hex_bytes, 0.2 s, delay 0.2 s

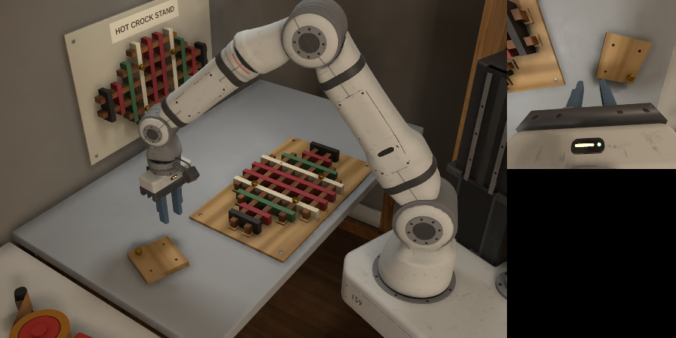R -196 792 1004, 0 100 0, -64 0 -77, 30. Base. Camera 1671, -1 56 83, 100 2 0

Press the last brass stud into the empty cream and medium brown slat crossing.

7D19938007F380C818BB3800800800
